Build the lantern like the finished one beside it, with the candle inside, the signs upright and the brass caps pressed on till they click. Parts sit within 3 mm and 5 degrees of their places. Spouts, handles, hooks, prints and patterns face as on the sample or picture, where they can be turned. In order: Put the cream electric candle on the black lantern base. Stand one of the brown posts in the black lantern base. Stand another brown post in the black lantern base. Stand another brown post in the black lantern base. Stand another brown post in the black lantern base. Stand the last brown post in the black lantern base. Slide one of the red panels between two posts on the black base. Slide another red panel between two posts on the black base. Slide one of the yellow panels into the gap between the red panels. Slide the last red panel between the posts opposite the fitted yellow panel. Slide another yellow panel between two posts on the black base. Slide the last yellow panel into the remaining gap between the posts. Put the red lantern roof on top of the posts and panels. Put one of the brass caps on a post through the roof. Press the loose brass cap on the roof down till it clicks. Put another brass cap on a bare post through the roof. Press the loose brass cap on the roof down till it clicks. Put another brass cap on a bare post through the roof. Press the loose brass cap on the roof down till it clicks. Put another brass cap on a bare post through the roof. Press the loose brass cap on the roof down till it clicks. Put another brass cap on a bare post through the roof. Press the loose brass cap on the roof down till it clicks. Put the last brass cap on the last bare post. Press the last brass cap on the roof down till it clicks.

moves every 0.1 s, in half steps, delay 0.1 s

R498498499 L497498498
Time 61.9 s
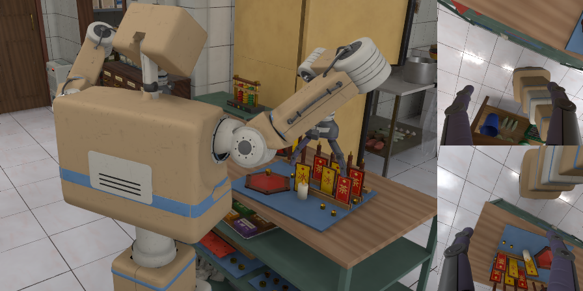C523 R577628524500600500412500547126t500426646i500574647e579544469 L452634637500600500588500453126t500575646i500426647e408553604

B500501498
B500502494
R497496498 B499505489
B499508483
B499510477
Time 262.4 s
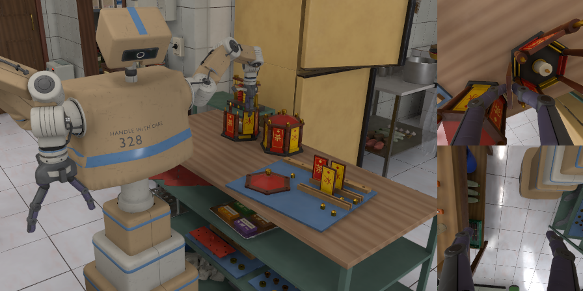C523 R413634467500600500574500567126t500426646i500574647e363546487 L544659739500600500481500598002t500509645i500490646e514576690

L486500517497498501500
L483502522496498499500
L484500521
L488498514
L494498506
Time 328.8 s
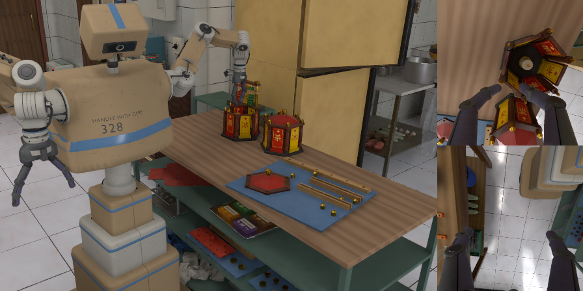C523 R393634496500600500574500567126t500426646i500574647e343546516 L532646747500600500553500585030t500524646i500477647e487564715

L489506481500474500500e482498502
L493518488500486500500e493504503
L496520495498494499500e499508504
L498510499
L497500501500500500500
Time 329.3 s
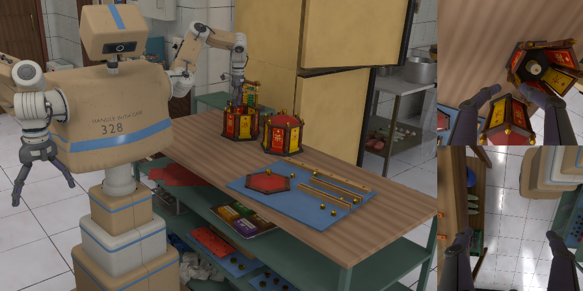C523 R392634496500600500574500567126t500426646i500574647e343546516 L530649742500600500534500594030t500524646i500477647e483564716

hold
hold
hold
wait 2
L501508498501500503500
L504520498502500504500
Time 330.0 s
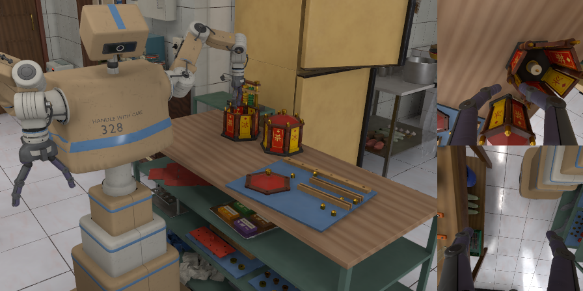C523 R392634496500600500574500567126t500426646i500574647e343546516 L530650742500600500534500594030t500524646i500477647e483564716

L503528499
L500532500
L498534499
L498536499
L498530499
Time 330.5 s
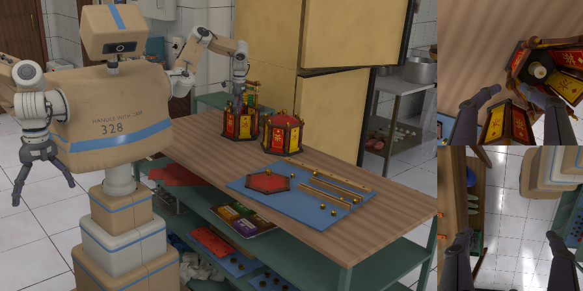C523 R392634496500600500574500567126t500426646i500574647e343546516 L531659741498600501534500594030t500524645i500477647e486568718

L497524501
L497512501
hold
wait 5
Lt500489501i500506500
hold
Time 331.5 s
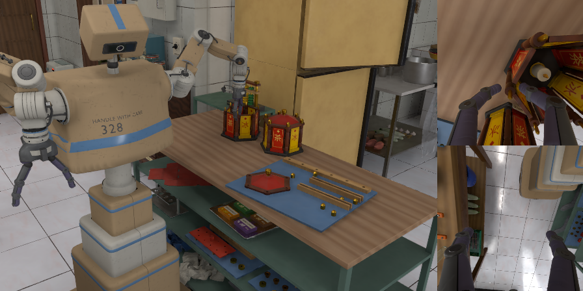C523 R392634496500600500574500567126t500426646i500574647e343546516 L531663742498600501534500594030t500524646i500477647e486571719

Lt500494500
Lt500497500i500506500
Lt500498499i500502499
Lt500490497i500512496
Lt500485494i500520491
Lt500482492i500525488
Lt500483492i500526488
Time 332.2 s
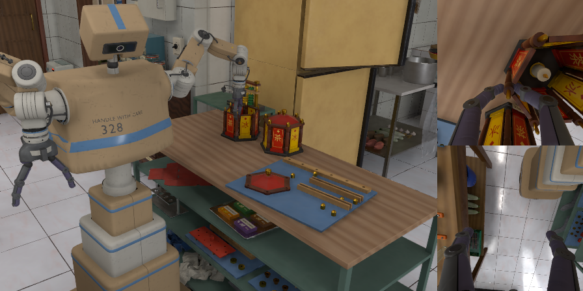C523 R393634496500600500574500567126t500426646i500574647e343546516 L531663742498600501534500594012t500513646i500484647e486571719

L496498499498500499500t500482492i500526488
L494498501499500497500
L494498501499500497500
L494498501499500497500t500483492
hold
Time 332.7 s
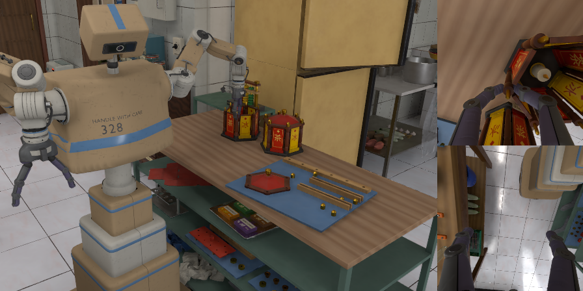C523 R392634496500600500574500567126t500426646i500574647e343546516 L530664742500600501534500594011t500512646i500484646e485572720

hold
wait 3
L499502502497500501500
L501506503
L502508504499500502500
L501510503499500502500t500481491i500529486
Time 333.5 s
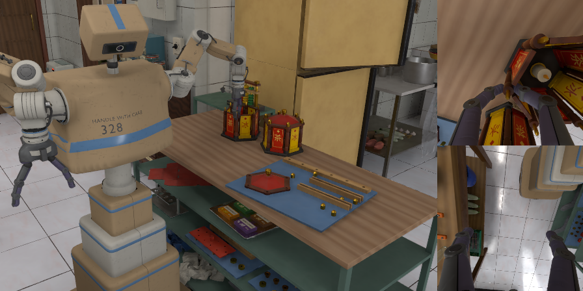C523 R392635496500600500574500567126t500426646i500574647e343546516 L530664742500600499534501594011t500512646i500484646e485572720

L501510503t500481490i500529485
Lt500480490i500530485
Li500531484
Lt500477488i500535481
Lt500476487i500536480
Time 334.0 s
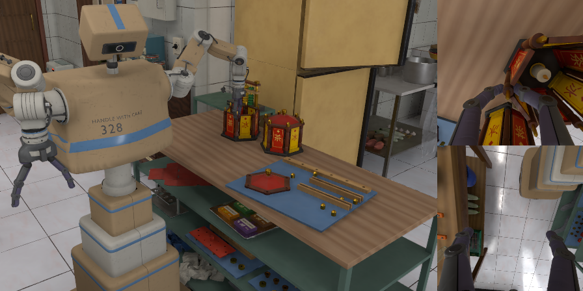C523 R392635496500600500574500567126t500426646i500574647e343546516 L531664742499600499534501594011t500511645i500484646e486572720

hold
hold
L499504502t500487494i500520492
L499498502t500501500i500501500
Lt500502500i500498500
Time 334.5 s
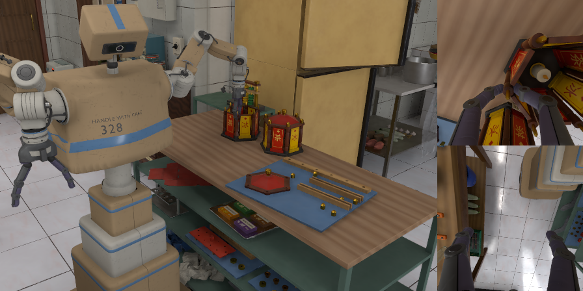C523 R392635496500600500574500567126t500426646i500574647e343546516 L531664742499600499534501594011t500511645i500484646e486572720

Lt500504500i500496500
Lt500512500i500490500
L498494499t500515500i500489500
L498480499t500510500i500493500
L497462498i500499500
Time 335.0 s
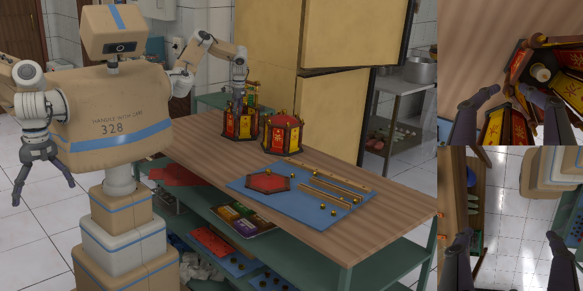C523 R393634496500600500574500567126t500426646i500574647e343546516 L531663743499600499534502594035t500525646i500473646e486572720

L498442492499502502500
L501430477
L509452443500502500500
L516482412499504497500
L518500397498504499500
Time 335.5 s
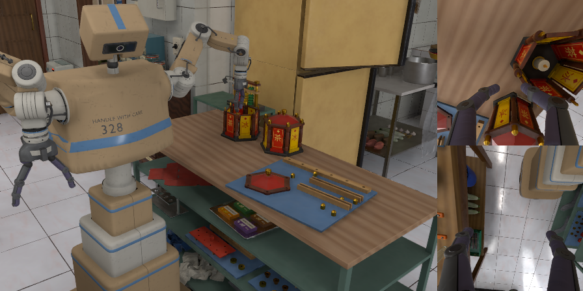C523 R392634496500600500574500567126t500426646i500574647e343546516 L533651734499600499536501593036t500527646i500474646e485564716

L519504395500504500500
L521506393500504500500
L521504393498504499500
L521504393498506499500e539498488
L520504391e548498482
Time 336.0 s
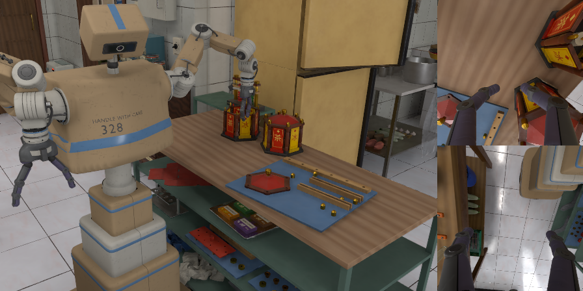C523 R393634496500600500574500567126t500426646i500574647e343546516 L539653705499600500539500592036t500527646i500474646e488565716

L518504394497504501500
L518504394497506501500e559502472
L519504392498506499500e566498462
L519506392498504499500e571506458
L519504395498504499500e569504450
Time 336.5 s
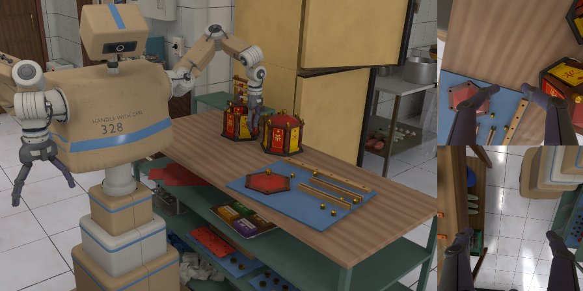C523 R393634496500600500574500567126t500426646i500574647e343546516 L545654676499600500544500590036t500527646i500474646e504565708

L521504393498506499500e570506441
L521504393e568510435
L521504393498504499500e562502426
L521502393498504499500
L521502393498506499500
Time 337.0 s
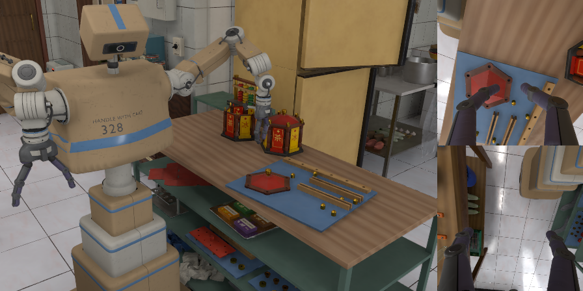C523 R393634496500600500574500567126t500426646i500574647e342546516 L551656647499600501547500588036t500527646i500474646e522566691

L519502395498506499500
L519502400497506498500
L514502425
L508502455
L503500481498502499500
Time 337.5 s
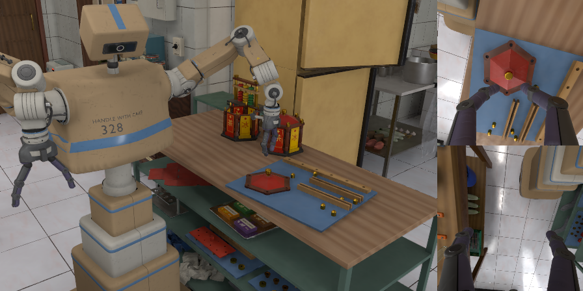C523 R392635496500600500574500567126t500426646i500574647e342546516 L556658623500600501550500586036t500527646i500474646e531562667

hold
hold
hold
hold
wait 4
R499508502e506508499 L499508502e504514498
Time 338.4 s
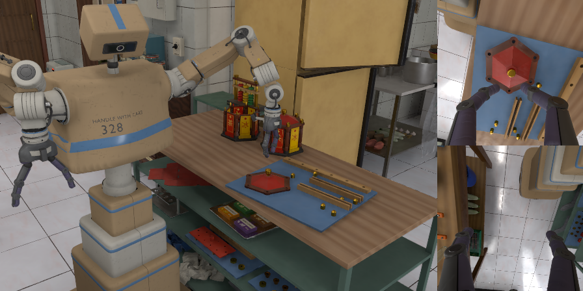C523 R392635496500600500574500567126t500426646i500574647e342546516 L556659622500600500551500586036t500527646i500474646e531562664

R499526502e507524500 L499524502e503528495
R497542501e507538500 L499540502e502538494
R497546501e506542499 L497544501e503542492
R499542502e504540498 L497542501e502540494
R499534502e504538501 L499534502e501536496
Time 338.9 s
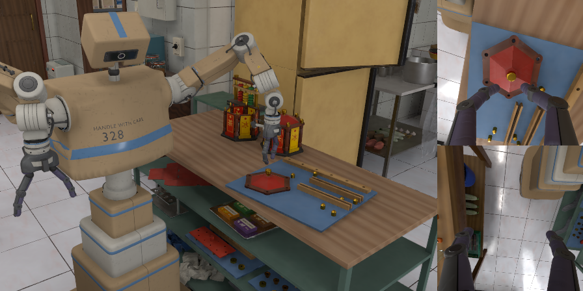C523 R392643496500600500574500567126t500426646i500574647e343553516 L556667622500600500551500586036t500527646i500474646e532569664

R497518501e502526504 L499516502e497524498
hold
hold
R499498502
hold
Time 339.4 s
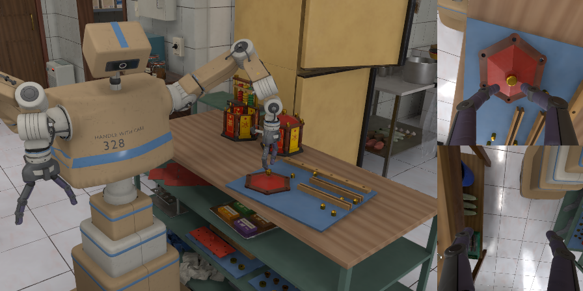C523 R392648496500600500574500567126t500426646i500574647e342558517 L556671622500600500551500586036t500527646i500474646e531574664

hold
L498506503
L496520507
L496530507
L498532506
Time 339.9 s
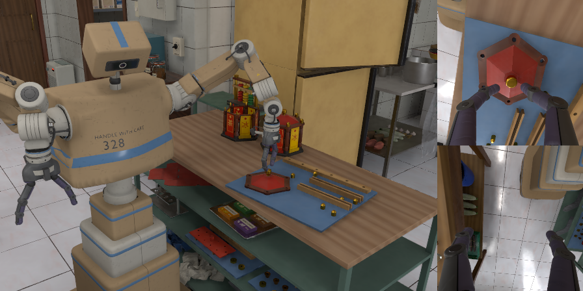C523 R392648496500600500574500567126t500426646i500574647e343558517 L556674622500600500551500586036t500527646i500474646e532575664

L498522503
hold
hold
hold
hold
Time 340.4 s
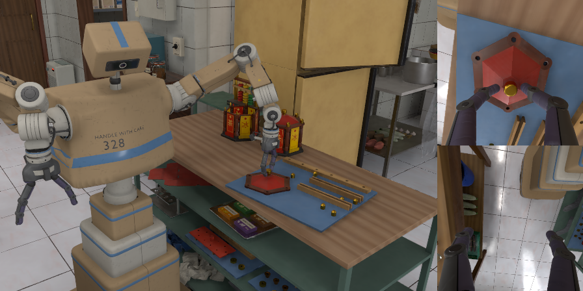C523 R392648496500600500574500567126t500426646i500574647e343558517 L556679623500600500551500586036t500527646i500474646e533578664

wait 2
Lt500494500i500507500
Lt500489500i500511500
Lt500497500i500502500
Lt500494498i500511497
Lt500487495i500521491
Lt500477490i500533483
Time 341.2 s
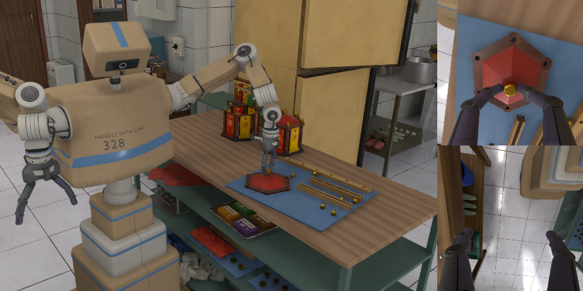C523 R392648496500600500574500567126t500426646i500574647e343558517 L556679623500600500551500586023t500520645i500481646e533578664

L499494502t500478490
L499480502t500478490i500530484
L499460502
L497430501
L497406501
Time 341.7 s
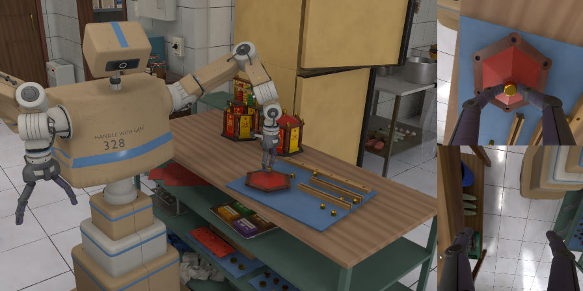C523 R393648496500600500574500567126t500426646i500574647e343558517 L556675623500600500551500586016t500517645i500484645e532576665

L496398502500498500500
L497398508
L496410521502496501500
L496424536502492501500
L494440556500486500500
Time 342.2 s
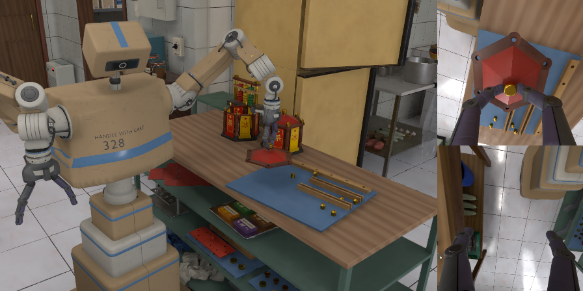C523 R392648496500600500574500567126t500426646i500574647e343558517 L555650625500600500550500587016t500517645i500484645e523564669

L491456571500482500500
L490472587502480501500
L489482599502478501500e462494554
L489488603502476501500e453492553
L487488607503474499500e447490547
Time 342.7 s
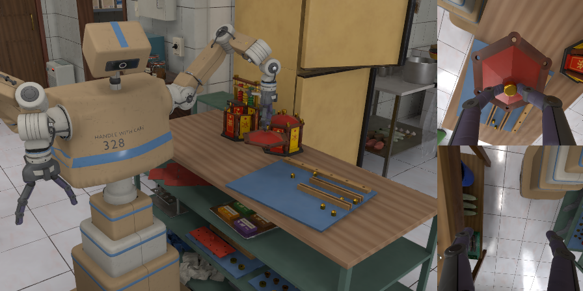C523 R393648496500600500574500567126t500426646i500574647e343558517 L553640645500600499535501594016t500517645i500484645e513562683

L487488607503474499500e451494542
R497498501 L488488605503476499500e457498539
L488488608502476501500e456492526
L488488608502474501500e457486514
L488488608503474499500e463490512
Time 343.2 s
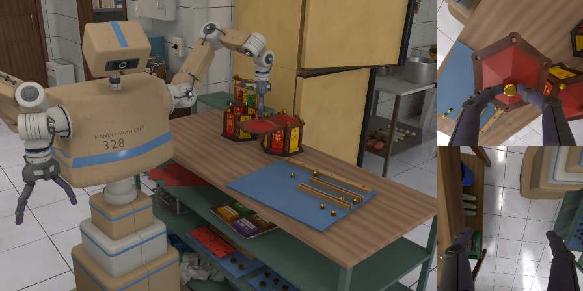C523 R392648496500600500574500567126t500426646i500574647e343558516 L550637673500600499512501599016t500517645i500484645e500561696

L487488609503474499500
L488488608503474499500
L489486610503474499500
L487486609503474499500
L489490603503476499500e506496492
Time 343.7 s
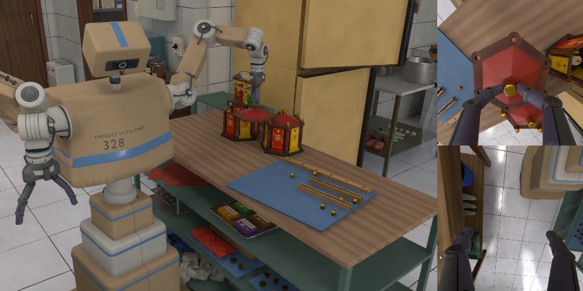C523 R392648496500600500574500567126t500426646i500574647e343558516 L547635702500600498487502599016t500517645i500484645e492560699

L489496596504478501500e512498489
L491502583504482501500e517506497
L494514552503488499500e509512508
L498520521
L497512505
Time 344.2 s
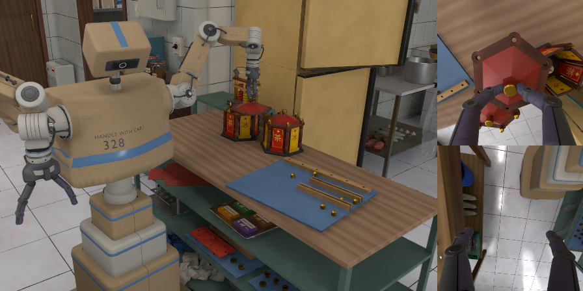C523 R393648496500600500574500567126t500426646i500574647e343558516 L545636724500600499470501595016t500517645i500484645e495562699

hold
hold
hold
hold
hold
hold
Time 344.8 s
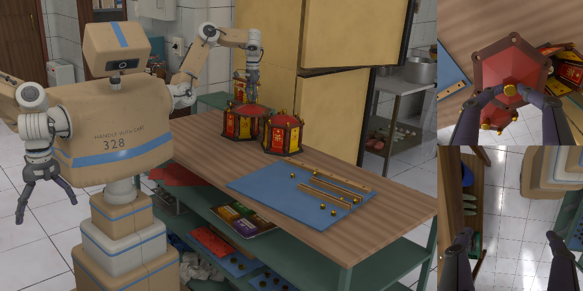C523 R393648496500600500574500567126t500426646i500574647e343558516 L545638725500600500470500595016t500517645i500484645e494563700

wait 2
L496496509
L492496523
L488498543499500502500
L486500560498498503500
L486502572498498503500
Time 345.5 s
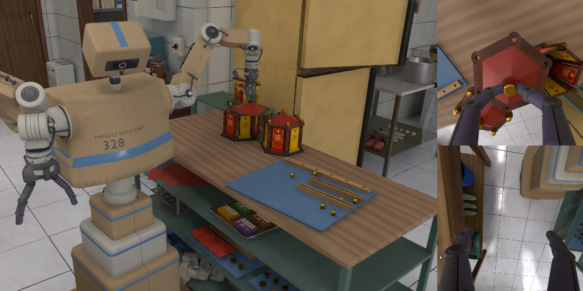C523 R392648496500600500574500567126t500426646i500574647e343558516 L544638732499600499469501595016t500517645i500484645e496564700

L484502578
L481502583499500502500
L481502583498500503500
L484500578
L485500569501500503500
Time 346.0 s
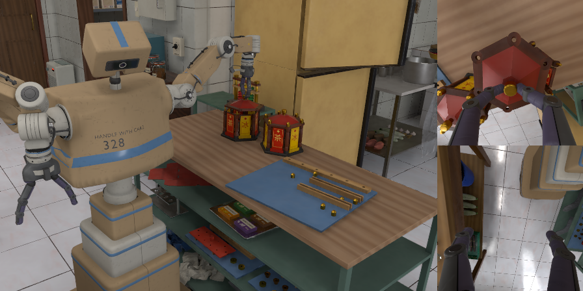C523 R393648496500600500574500567126t500426646i500574647e343558516 L539640753496600496469503595016t500517645i500484645e509574702

L487498549
L490498529
L494498513
L497500505
L499502502
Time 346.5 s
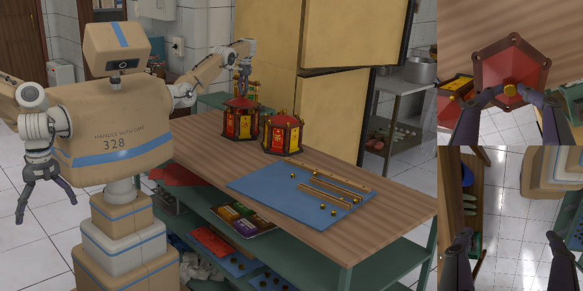C523 R392648496500600500574500567126t500426646i500574647e343558516 L537641762495600496469503595016t500517645i500484645e511586707

L497502501
L497504501
L498506499
L498504499
L497500501
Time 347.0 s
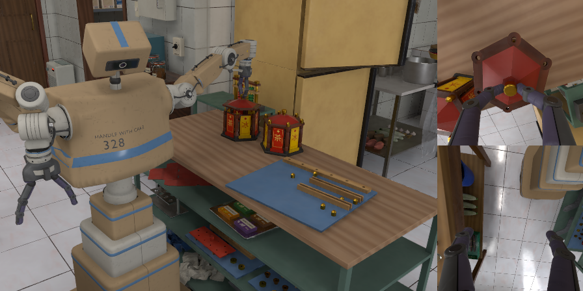C523 R393648496500600500574500567126t500426646i500574647e343558516 L538643762495600496469502595016t500517645i500484645e511586707

L496500502501500498500
L494502498503500495500
L493504496504500493500
L493502496506500494500
L495500497
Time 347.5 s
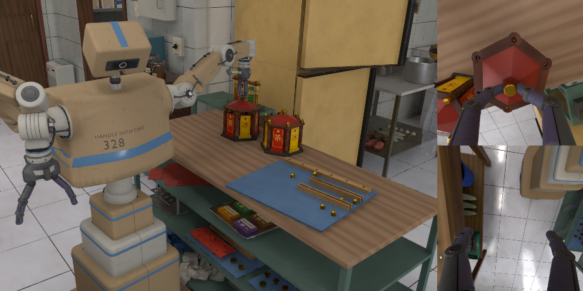C523 R392648496500600500574500567126t500426646i500574647e343558516 L537645762499600498469501595016t500517645i500484645e510583707

hold
L497496501
hold
hold
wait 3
L496496499
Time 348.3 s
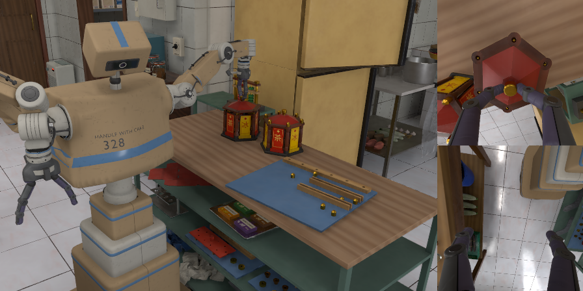C523 R393648496500600500574500567126t500426646i500574647e343558516 L537645762499600500469500595016t500517645i500484645e508582707

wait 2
L497502498
L497506498
L497510501
L497512501
L497512501
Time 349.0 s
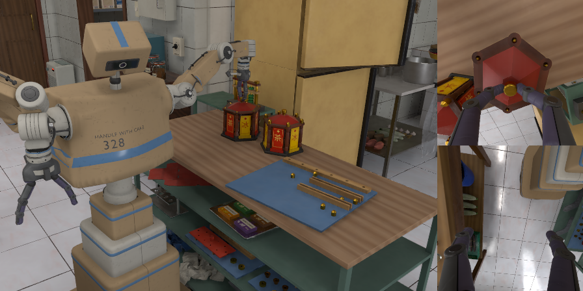C523 R393648496500600500574500567126t500426646i500574647e343558516 L537647762499600500469500595016t500517645i500484645e508582708

L497508501
L498508499
hold
L497502501
L497498501
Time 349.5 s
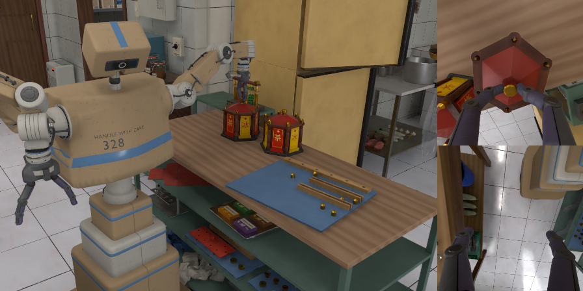C523 R392648496500600500574500567126t500426646i500574647e343558516 L537648762499600500469500595016t500517645i500484645e508582708

L499496502
hold
hold
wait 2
L496498499t500489496i500516494
Lt500499500i500501500
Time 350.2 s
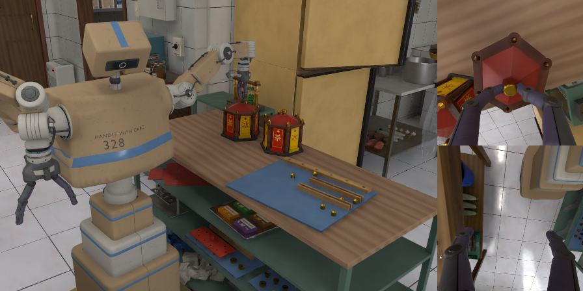C523 R393648496500600500574500567126t500426646i500574647e343558516 L537648762499600500469500595016t500517645i500484645e508582708

Lt500502500i500498500
Lt500504500i500496500
Lt500506500i500494500
Lt500507501i500493501
Lt500504501
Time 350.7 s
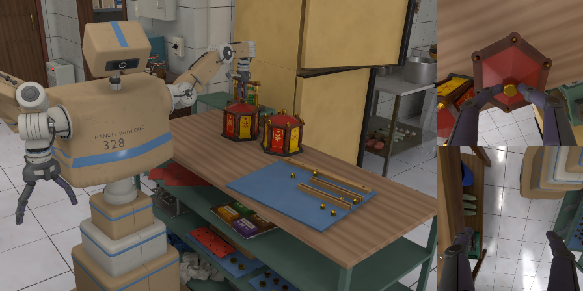C523 R393648496500600500574500567126t500426646i500574647e343558516 L537648762499600500469500595025t500522645i500480646e508582708

hold
hold
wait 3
L498488499
L498474499
L498458492
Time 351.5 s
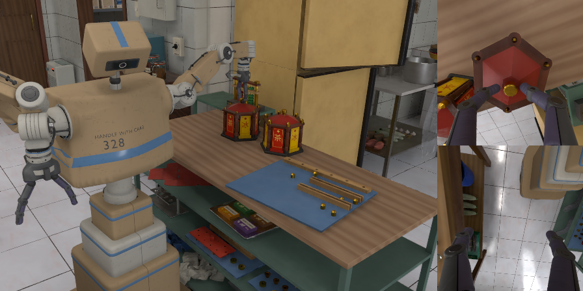C523 R393648496500600500574500567126t500426646i500574647e343558516 L537647762499600500469500595034t500526646i500475646e508582708

L500450478
L505464453
L509494425498500499500
L510516406
L512524400
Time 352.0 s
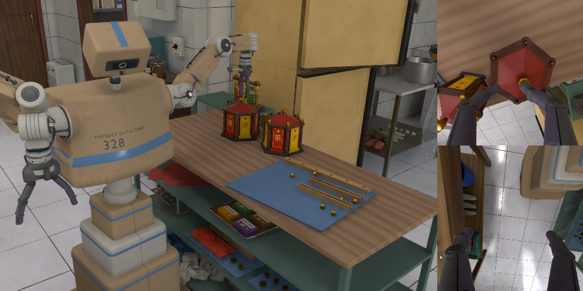C523 R393648496500600500574500567126t500426646i500574647e343558516 L539640752500600500469500595034t500526646i500475646e505573703

L513526398500502500500e445482514
L513526398
L513526398
L516528397
L519528400
